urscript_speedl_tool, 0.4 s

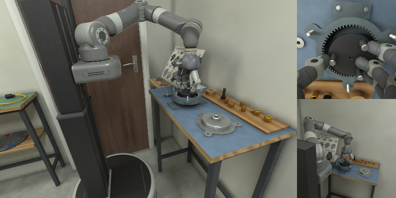R 199 277 738, 0 100 2, -30 -2 96, 44, tips 0 -41 175, 30 43 178, 0 26 176, -30 42 178. Camera 372, -3 41 91, 100 7 0

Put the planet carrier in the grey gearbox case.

speedl(in_tool([-0.001, -0.001, 0.024, 0.00, 0.00, 0.00]), a=5)
rq_move(206)
set_thumb([0.000, 0.000, 0.000])
set_index([0.000, 0.000, 0.000])
set_middle([0.000, 0.000, 0.000])
set_ring([0.000, 0.000, 0.000])
